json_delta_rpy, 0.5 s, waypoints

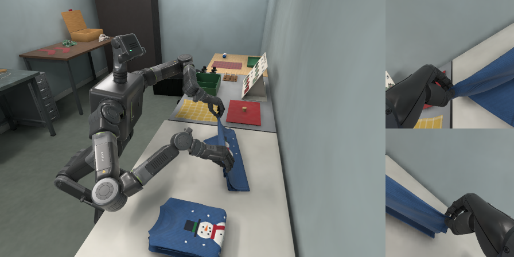R 566 -281 120, 42 5 -90, 90 9 43, 0, tips 16 45 122, 21 59 126, 4 57 125, -12 51 122, -28 52 109. L 527 142 121, 26 3 -96, -96 -10 -26, 0, tips 16 -45 122, 19 -59 125, 4 -57 125, -12 -53 122, -28 -54 109. Base. Camera 511 -1007 747, -9 84 -53, 99 11 1

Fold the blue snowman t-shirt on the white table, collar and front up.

{"right": {"position": {"x": -12.6, "y": -1.0, "z": -19.7}, "rotation": {"roll": 0.7, "pitch": -4.3, "yaw": 0.1}, "thumb": {"thumb_x": 3.0, "thumb_y": 26.0, "thumb_z": -14.0}, "index": {"index_x": -1.4, "index_y": -19.2, "index_z": -8.5}, "middle": {"middle_x": 0.9, "middle_y": -9.4, "middle_z": -4.5}, "ring": {"ring_x": 0.0, "ring_y": -0.1, "ring_z": 0.0}, "little": {"little_x": 0.1, "little_y": 0.0, "little_z": 0.0}}, "left": {"position": {"x": -12.3, "y": -0.8, "z": -18.0}, "thumb": {"thumb_x": 3.4, "thumb_y": -24.2, "thumb_z": -13.1}, "index": {"index_x": 0.7, "index_y": 18.9, "index_z": -7.7}, "middle": {"middle_x": 0.9, "middle_y": 7.5, "middle_z": -3.4}, "ring": {"ring_x": 0.0, "ring_y": -0.8, "ring_z": 0.0}, "little": {"little_x": 0.1, "little_y": -0.9, "little_z": 0.0}}}
